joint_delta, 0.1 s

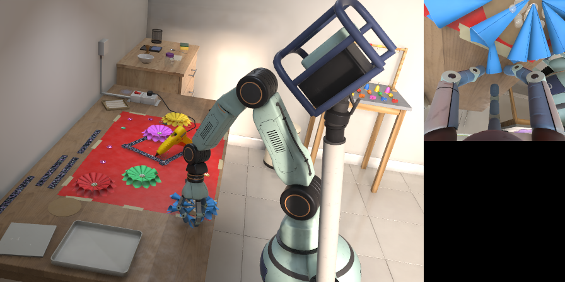R joints 21 17 127 24 38 144, 301 -77 777, -10 23 -97, -99 8 12, 39, tips 0 -27 147, 24 14 147, -23 14 147. Torso joints 158. Base. Camera 218 1137 1722, 4 -89 -45, -99 -11 13

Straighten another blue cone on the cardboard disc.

R500508501505491494499i500500500m500500500
